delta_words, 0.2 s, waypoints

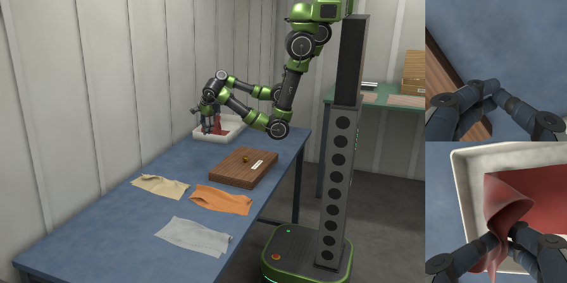R -1 716 2096, -7 99 -15, 39 17 91, 0, tips 0 -4 143, 12 6 145, -12 6 145. L -38 668 1779, 1 100 -1, -48 2 88, 0, tips 0 4 145, 12 -4 147, -12 -4 147. Base. Camera 1690, 0 38 93, 100 1 0

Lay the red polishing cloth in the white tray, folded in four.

R right 6 down 10 away 16 tipnear 5 tipleft 2t500515492i500487494m500487494 L right 0 open 1t500498499i500502499m500502499 B500500500
